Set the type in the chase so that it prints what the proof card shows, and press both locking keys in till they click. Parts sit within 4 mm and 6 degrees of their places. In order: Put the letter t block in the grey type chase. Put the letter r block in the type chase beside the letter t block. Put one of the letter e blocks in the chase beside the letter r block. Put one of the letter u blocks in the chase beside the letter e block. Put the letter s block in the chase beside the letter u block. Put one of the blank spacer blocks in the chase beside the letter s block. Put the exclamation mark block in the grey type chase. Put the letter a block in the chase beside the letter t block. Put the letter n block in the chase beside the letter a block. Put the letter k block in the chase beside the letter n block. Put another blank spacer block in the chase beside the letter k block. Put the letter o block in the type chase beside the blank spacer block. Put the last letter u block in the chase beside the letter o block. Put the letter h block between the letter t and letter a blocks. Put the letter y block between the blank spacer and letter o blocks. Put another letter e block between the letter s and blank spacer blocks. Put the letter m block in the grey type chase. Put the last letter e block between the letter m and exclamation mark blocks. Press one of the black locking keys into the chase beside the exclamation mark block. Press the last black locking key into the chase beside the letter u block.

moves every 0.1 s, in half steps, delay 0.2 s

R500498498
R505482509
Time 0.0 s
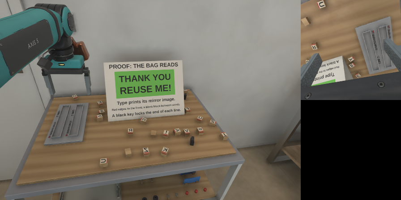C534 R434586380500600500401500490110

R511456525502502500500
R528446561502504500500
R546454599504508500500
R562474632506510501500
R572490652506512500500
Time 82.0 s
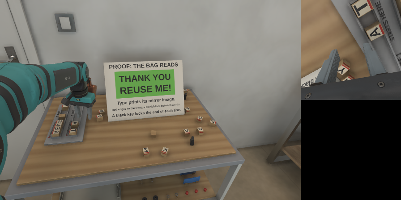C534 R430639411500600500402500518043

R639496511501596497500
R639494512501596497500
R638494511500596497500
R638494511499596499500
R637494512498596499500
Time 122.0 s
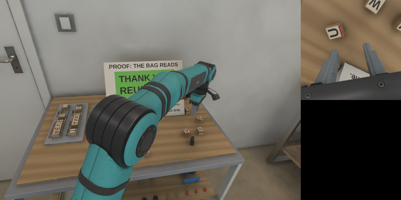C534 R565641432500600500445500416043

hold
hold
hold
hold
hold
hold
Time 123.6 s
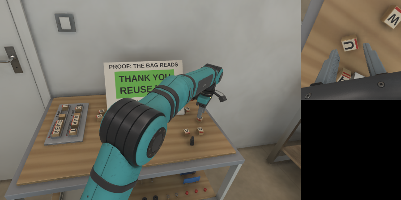C534 R571644433500600500447500415043

R501542497
R498524497
hold
hold
R499498498
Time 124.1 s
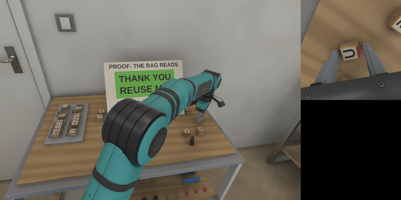C534 R572651433500600500447500415043

hold
hold
R499496498500500500477
hold
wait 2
R499476498
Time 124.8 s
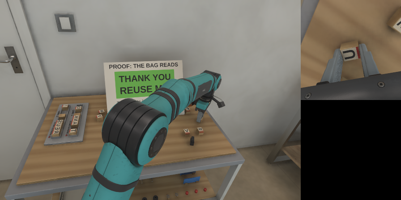C534 R572652433500600500447500415030

R499440498
R474412495
R429404488503506501500
R378420482503510501500
R342442479503514501500
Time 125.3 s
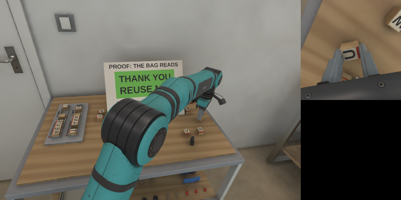C534 R571646433500600500447500415029

R326458475503516501500
R321470475504516502500
R319476474504516502500
R316478475504516502500
R316480476504516502500
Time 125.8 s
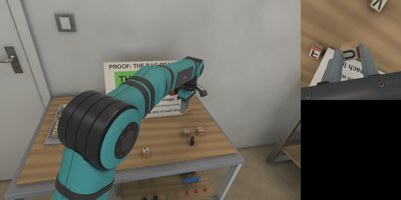C534 R547635430500600502441502419029

R316482475504516502500
R318482475504516502500
R319482475504516502500
R318484476504516502500
R319486478504516501500
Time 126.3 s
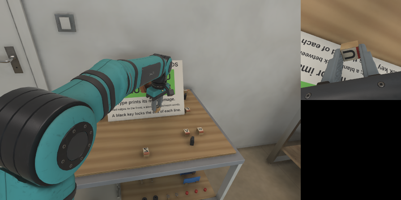C534 R509631425500600504432503427029

R319488482503518503500
R321490489501520501500
R321494499501522501500
R322500510500524500500
R323508523499526502500
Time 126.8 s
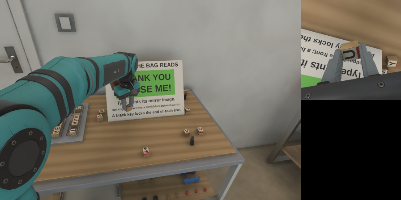C534 R474629421501600507424505436029

R327512538499528502500
R332520554496532502500
R338526568496536502500
R345532581494540503500
R351540590494542504500
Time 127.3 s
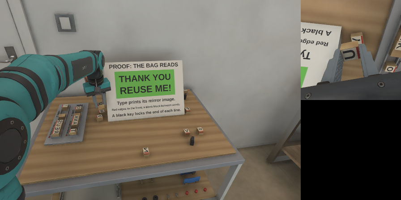C534 R441630426502600505414505450029

R367544587494540504500
R389546578494534504500
R423536557497526503500
R456522534
hold
